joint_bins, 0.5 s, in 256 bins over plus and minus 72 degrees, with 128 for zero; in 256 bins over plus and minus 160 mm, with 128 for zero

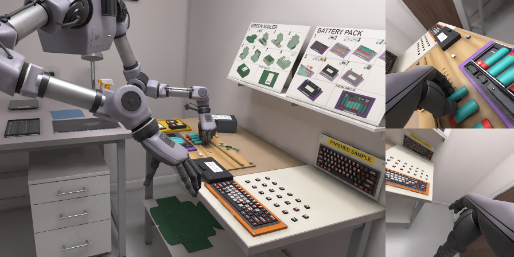R joints -31 73 116 36 -39 43, 419 -479 216, 0 0 -100, 100 0 0, 96, tips 15 -12 123, 26 105 124, 5 106 125, -16 106 122, -40 102 103. L joints 10 18 80 44 -78 -67, 450 340 25, -7 13 -99, -47 87 15, 19, tips 15 -30 125, 22 -64 125, 5 -64 125, -11 -40 66, -27 -37 60. Torso joints 636. Base. Camera 517 -1169 593, -7 95 -32, 99 10 6

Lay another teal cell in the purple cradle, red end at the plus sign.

128 128 128 128 128 128 255 128 128 128 128 128 128 128 128 128 128 128 128 128 128 128 128 128 128 128 128 128 1 128 124 128 128 133 128 128 131 128 128 128 128 128 128 128 128 128 128 128
